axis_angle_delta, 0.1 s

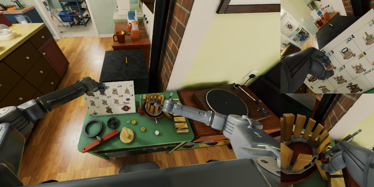R 501 -231 119, 3 5 -100, 86 -50 0, 11, tips 13 23 104, 13 56 105, 6 36 62, -8 34 56, -18 33 50. L 612 208 227, 1 -5 -100, -100 -6 -1, 20, tips 12 -23 105, 20 -55 106, 5 -56 105, -8 -33 56, -18 -33 50. Base. Head -6 52. Camera 130 -8 787, 62 -6 -78, -10 -99 0

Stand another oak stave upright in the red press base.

right position: 0.0 0.0 -0.9; rotation: -0.24 -0.18 -0.95 3.6; gripper: 1.1; thumb: 0.0 0.0 0.0; index: 0.0 0.0 0.0; middle: 0.0 0.0 0.0; ring: 0.0 0.0 -0.1; little: -0.1 0.1 -0.1
left position: 0.0 0.0 0.0; gripper: 2.0; thumb: 0.0 0.0 0.0; index: 0.0 0.1 0.0; middle: 0.0 0.0 0.0; little: 0.0 0.0 0.0
